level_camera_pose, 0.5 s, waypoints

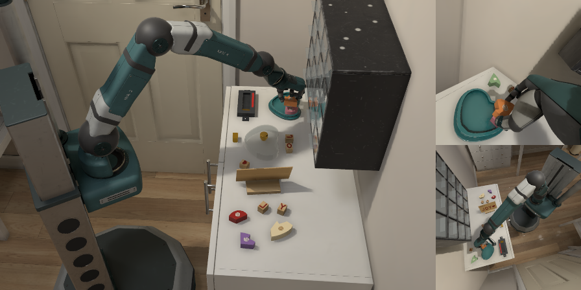R 226 981 1225, 0 97 26, 100 -1 7, 22, tips 15 21 124, 15 71 125, 7 44 65. Base. Camera 1855, -2 70 71, 100 2 0
R557745556500597526600499507022t500500500i500500500m500500500 B500500500

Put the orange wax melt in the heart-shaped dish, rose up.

R559749563500597524599497513006t501507499i500494499
